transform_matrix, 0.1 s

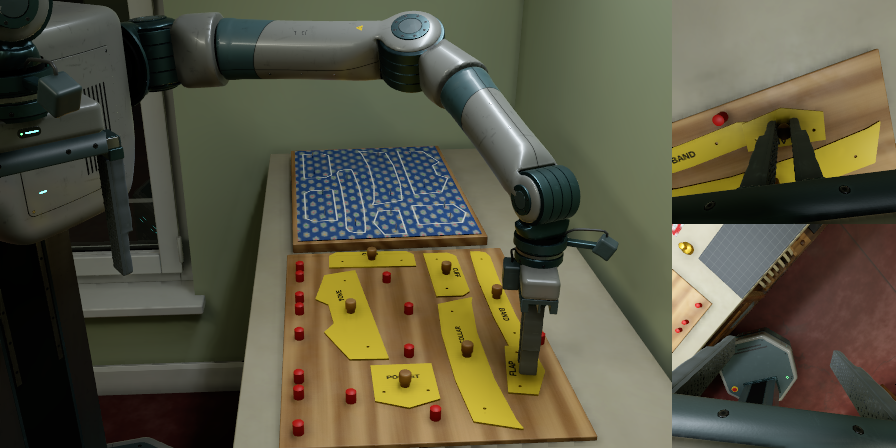R 432 -303 330, 0 0 -100, -38 -93 0, 128. L 749 219 28, 0 0 -100, 36 -93 0, 17. Base. Camera 982 -707 677, -46 78 -42, 86 50 -2
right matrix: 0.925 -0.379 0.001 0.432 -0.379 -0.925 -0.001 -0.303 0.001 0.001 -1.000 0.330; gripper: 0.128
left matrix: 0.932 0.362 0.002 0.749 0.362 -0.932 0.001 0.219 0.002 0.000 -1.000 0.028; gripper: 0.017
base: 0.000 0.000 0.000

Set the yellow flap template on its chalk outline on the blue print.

right matrix: 0.925 -0.380 0.001 0.433 -0.380 -0.925 -0.001 -0.304 0.001 0.000 -1.000 0.330
left matrix: 0.933 0.361 0.003 0.749 0.361 -0.933 0.004 0.219 0.004 -0.002 -1.000 0.029; gripper: 0.000
